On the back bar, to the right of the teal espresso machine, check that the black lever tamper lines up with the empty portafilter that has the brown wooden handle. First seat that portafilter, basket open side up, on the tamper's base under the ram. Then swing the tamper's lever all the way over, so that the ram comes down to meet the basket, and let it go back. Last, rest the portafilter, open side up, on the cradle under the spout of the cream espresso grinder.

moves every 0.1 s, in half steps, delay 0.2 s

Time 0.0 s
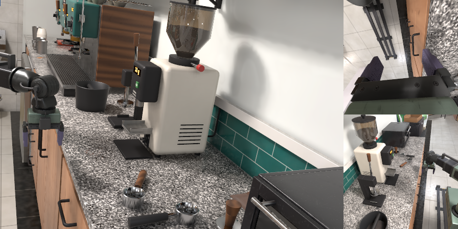C518 R410625518500600500591500542094e386577527

hold
B503500502
B511500508
B521500517
B531499525
B540498532
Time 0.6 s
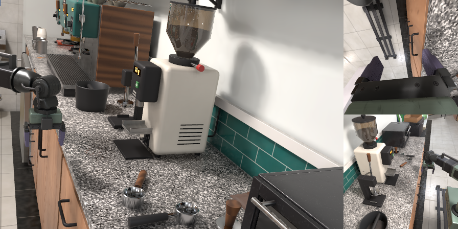C518 R413625518500600500590500544094e389577525

B549498539
B555496544
B560492547
B563490550
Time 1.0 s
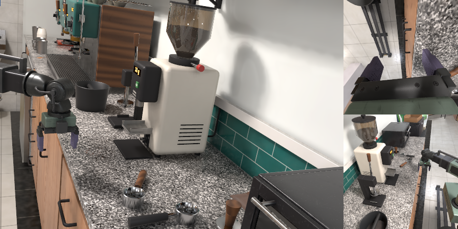C518 R427625514500600500584500555094e402577518

B564488551
B562485551
B559484549
B555483546
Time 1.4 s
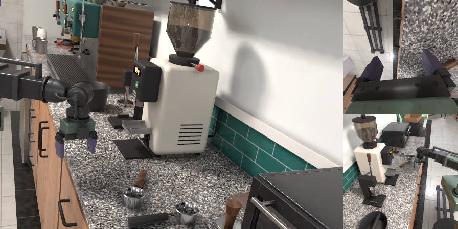C518 R442625508500600500574500567094e417577509

B549482542
B542483536
B533485529
B524488522
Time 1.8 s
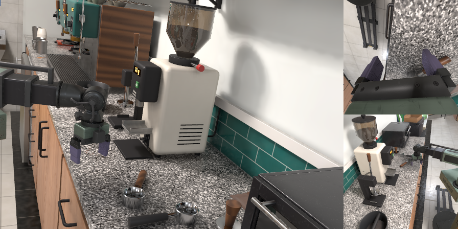C518 R453625504500600500565500576094e428577502

B515493514
B507497506
hold
hold
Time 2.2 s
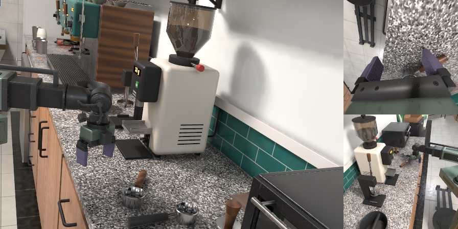C518 R456625503500600500561500579094e431577500

hold
hold
hold
R504500500501486504478
R508500499505470507500
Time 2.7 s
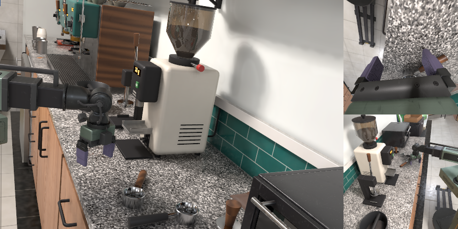C518 R456625503500600500561500579094e431577500

R512500498505460509500
R514498497504452511500
R516498498504448511500
R518498497502448512500
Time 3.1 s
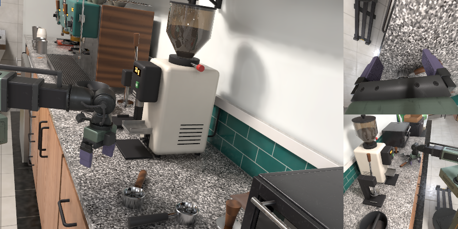C518 R458625503494600502540500592092e437577498

R517498495501448513500
R517498495500448511500
R517498495500450511500
R517496495498450511500
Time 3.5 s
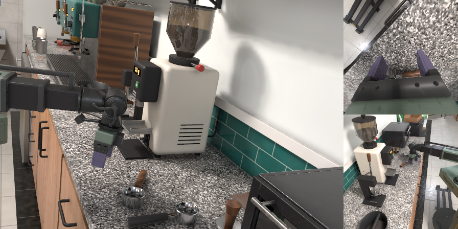C518 R462625502485599500499500600072e445577499

R519496495496448512500
R521494494494448511500
R525494492492450512500
R525492492492450512500
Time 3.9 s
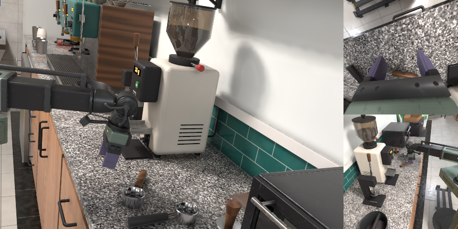C518 R466624501478597490460500592072e453577503

R529492493492448512500
R531490492489448511500
R531486492482454514500
R531480490474458516500
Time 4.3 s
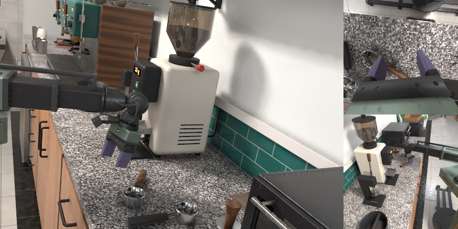C518 R472622499476594475427500568072e460577508

R536474493472458515500
R540470493471458513500
R542468492469462510500
R543470494471466507500
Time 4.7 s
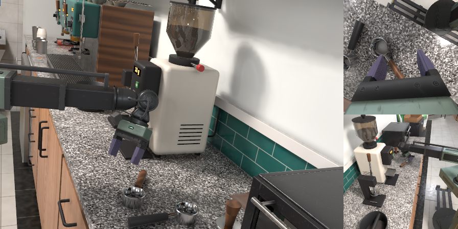C518 R480617497478584450408500540072e467577517

R536472494474470506500
R531474497477476502500
R525478497483484500500
R517484500487490501500
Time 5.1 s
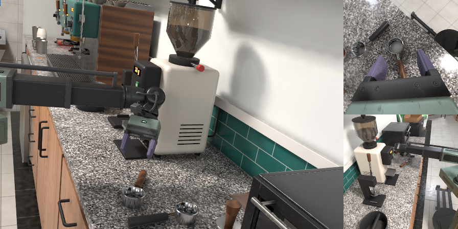C518 R489611496488571430401499516072e470577524

R508490499494494500500
hold
R500500500
hold
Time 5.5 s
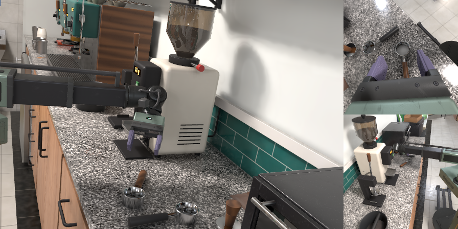C518 R492608495493565424400500509072e471577525

hold
R500506500e500506500
R500520500e500520500
R500536500e500534500
R500548500e499542498
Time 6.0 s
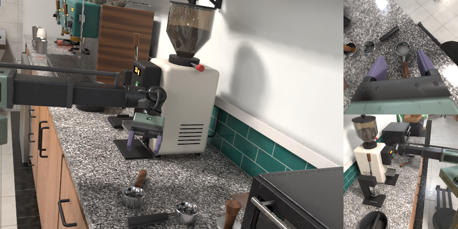C518 R492610495493565424400500509072e471579525

R500556500e500544496
R500554500e500542496
R500550500e499542498
R500550500e500542500
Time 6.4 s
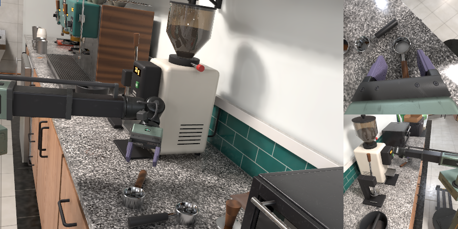C518 R492621495493566425400500509072e471589525

R500550500e500542500
R500550500e500542500
R500550500e500542500
R500548500e500542500
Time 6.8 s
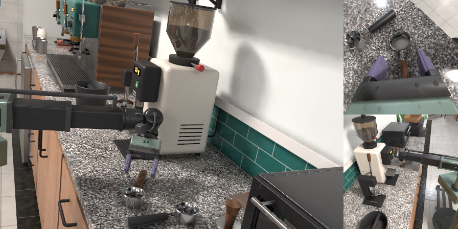C518 R492631495493566425400500509072e471599525

R500540500e501542504
R500526500e501530504
hold
hold
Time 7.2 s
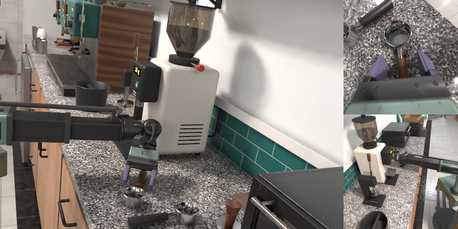C518 R492639495493565424400500509072e471608525

hold
hold
R501504502502502499476
R500508504504502500460
R499506503504502500460
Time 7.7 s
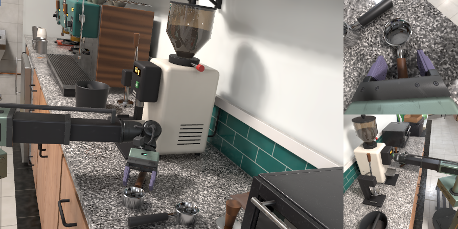C518 R492639495493565424400500509072e471607525

R500502500502500499460
R500500500500500500460
R500500500500500500460
R500500500500500500468
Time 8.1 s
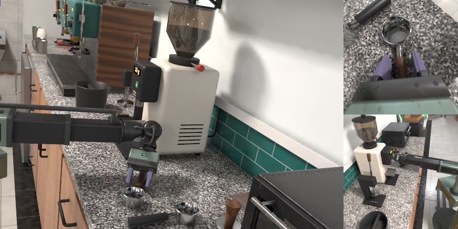C518 R492640496493567426400500510035e471607525

R500500500
hold
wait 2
R500496500
R500486500e500488500
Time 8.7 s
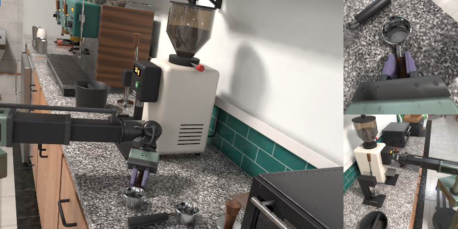C518 R492640496492567426401500510023e471607525

R500478500e500478500
R500480500e501480502
hold
R501494502
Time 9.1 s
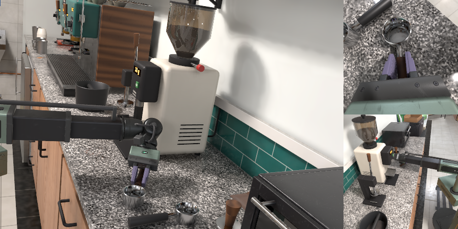C518 R492637496492568427401500510023e471604525

hold
R498496501496500500500
hold
R496496506498496501500
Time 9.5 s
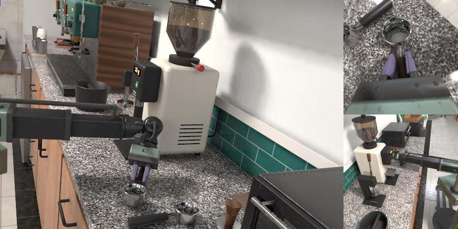C518 R492636496492567426401500510023e471604525

R486496520498484501500
R472496539498472501500
R462498556497462499500
R457498571497456499500
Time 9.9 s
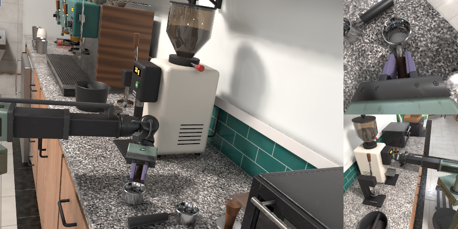C518 R489636501501567426400500498023e464604529

R452498581496454501500
R452496585496454501500
R451496588497454499500
R449494589497454499500
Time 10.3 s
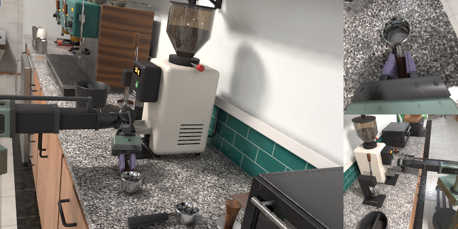C518 R479636518527566430407499463023e443604541

R448494591497454497500
R448494591497456497500
R448494591497456497500
R448494591497454497500
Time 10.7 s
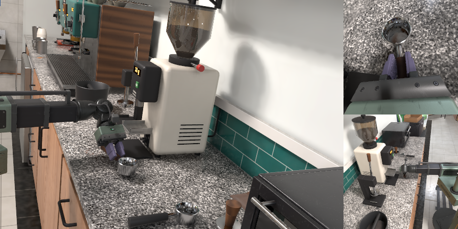C518 R467635539551565444426499432023e422604551

R445494590497454497500
R443494591497452497500
R442494589499452496500
R441492585499454496500
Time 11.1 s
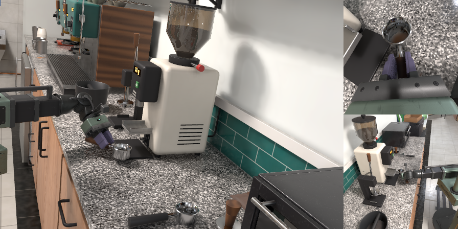C518 R455634559569563465456499410023e404604558

R441492585500454494500
R441492585500454494500
R439492582500452494500
R441490579500454496500
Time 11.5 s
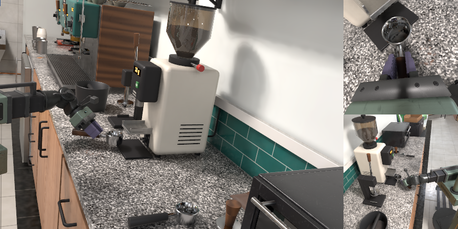C518 R442633579579560492491499400023e388604562

R444488576502456493500
R450488569503460492500
R458490557503466492500
R467492547502474495500
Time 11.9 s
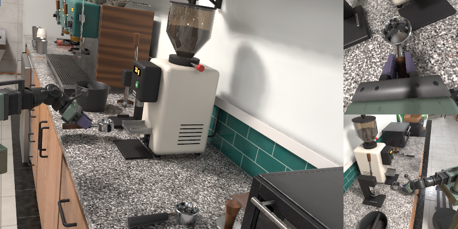C518 R429631595579557520525499403023e378603564

R478492537502482495500
R486492525502488495500
R492494512503494497500
hold
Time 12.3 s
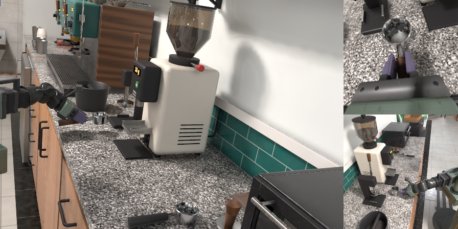C518 R424630604577555533540499408023e374603566

hold
B499500500
B494503500
R500498500503500497500 B482510500
B470516500
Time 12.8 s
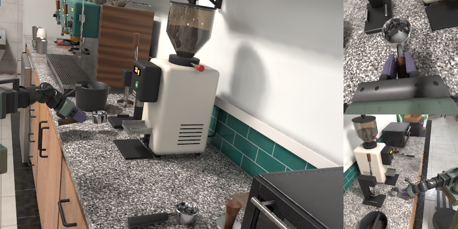C518 R423630604577555534541499409023e374603566

B464519500
B468517500
B480511500
hold
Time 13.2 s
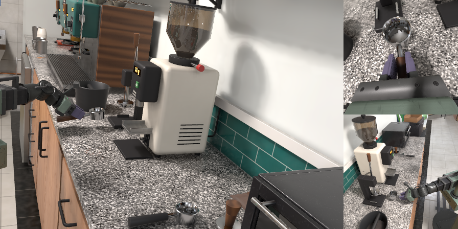C518 R417630618577554534541500409023e367604581

hold
hold
hold
hold
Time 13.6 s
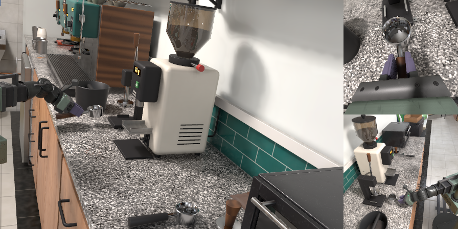C518 R416630621577554534541500409023e366604582

hold
R522498513
R546498525
R558500533500500500500
